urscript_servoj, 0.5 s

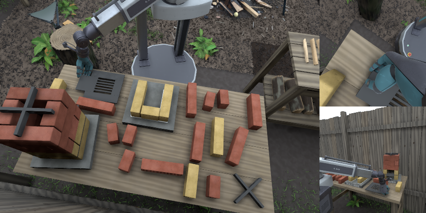R joints 68 73 125 8 -57 133, 333 -609 31, 70 -39 -60, -58 18 -79, 25, tips 15 29 122, 21 68 123, 4 69 124, -13 70 120, -28 70 108. Torso joints 618. Base. Camera 1067 -298 990, -42 12 -90, 18 98 4
servoj([1.1892, 1.2673, 0.125, 0.1371, -0.9964, 2.3137])
rq_move(186)
set_thumb([0.015, 0.029, 0.122])
set_index([0.021, 0.068, 0.123])
set_middle([0.004, 0.069, 0.124])
set_ring([-0.013, 0.070, 0.120])
set_little([-0.028, 0.070, 0.108])
set_torso([0.618])
set_base([0.000, 0.000, 0.0000])

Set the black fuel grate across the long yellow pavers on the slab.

servoj([1.2366, 1.2775, 0.102, 0.3516, -0.9471, 1.9441])
rq_move(195)
set_index([0.021, 0.065, 0.123])
set_middle([0.004, 0.066, 0.123])
set_ring([-0.013, 0.063, 0.119])
set_little([-0.028, 0.068, 0.108])
set_base([0.000, 0.000, 0.0002])
